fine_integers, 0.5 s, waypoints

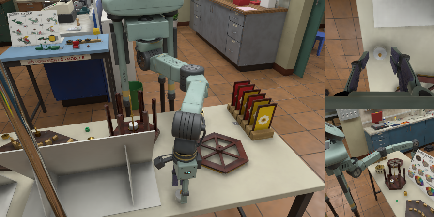R 905 -41 45, -1 -5 -100, -100 8 0, 56. Base. Camera 1348 -186 644, -82 18 -54, 23 97 -3
90474,-4076,4533,21055,-22813,450,5582,0,0,0

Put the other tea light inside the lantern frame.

90453,-4094,2830,21055,-22812,470,5584,4,2,0
